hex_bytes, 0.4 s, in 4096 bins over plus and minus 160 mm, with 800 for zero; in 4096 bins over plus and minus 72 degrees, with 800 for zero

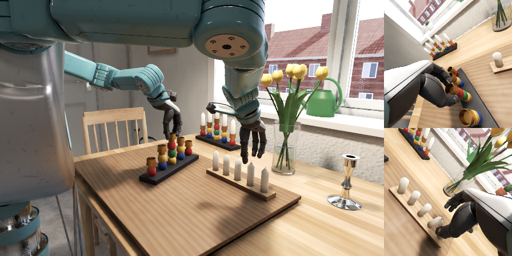R 173 243 690, 0 100 0, 67 0 74, 52, tips 15 13 124, 24 80 125, 6 80 125. L -72 219 852, 0 100 0, -41 0 -91, 35, tips 15 -22 125, 24 -72 125, 7 -72 126. Base. Camera 374, 0 23 97, 100 0 0

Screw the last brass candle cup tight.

80080080080080080075080080080080080080080080080080080080080080282AC3A7FE7A48008008418007F384E801800800800
